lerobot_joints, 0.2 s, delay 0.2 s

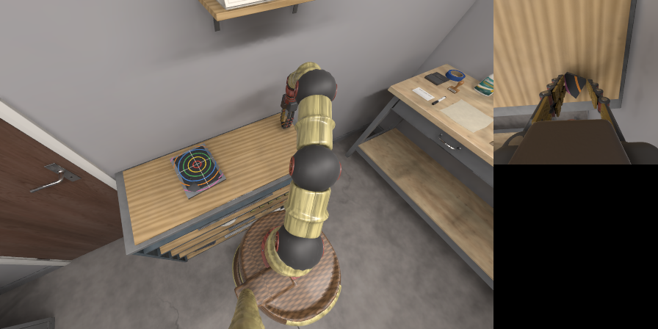R joints 33 42 24 60 0 54 -121, 647 -402 52, 0 0 -100, 100 -3 0, 47. Torso joints 274. Base. Camera 42 155 870, 46 -22 -86, -44 -90 0
{"j1.pos": 33.2, "j2.pos": 42.0, "j3.pos": 24.0, "j4.pos": 60.1, "j5.pos": 0.3, "j6.pos": 53.6, "j7.pos": -121.4, "grip.pos": 36, "t1.pos": 274.0, "forward.pos": 0.0, "left.pos": 0.0, "turn_left.pos": 0.0}

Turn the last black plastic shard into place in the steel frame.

{"j1.pos": 28.3, "j2.pos": 30.8, "j3.pos": 28.1, "j4.pos": 71.0, "j5.pos": 0.1, "j6.pos": 49.9, "j7.pos": -113.8, "grip.pos": 31, "t1.pos": 274.1, "forward.pos": 0.0, "left.pos": -0.1, "turn_left.pos": 0.0}
